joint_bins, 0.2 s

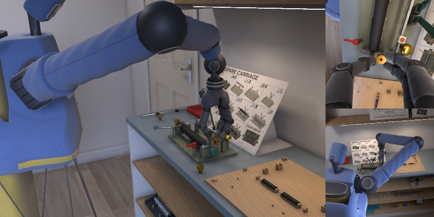R joints 120 45 -115 117 -78 17 139, 683 -256 96, 0 0 -100, 94 34 0, 21, tips 0 -22 176, 15 21 178, -15 21 178. Torso joints 587. Base. Camera 323 -1454 597, 13 94 -30, 99 -15 -5

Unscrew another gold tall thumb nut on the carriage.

129 127 125 128 130 128 190 25 128 128 128 128 128 128 128 128 128 129 128 128 128
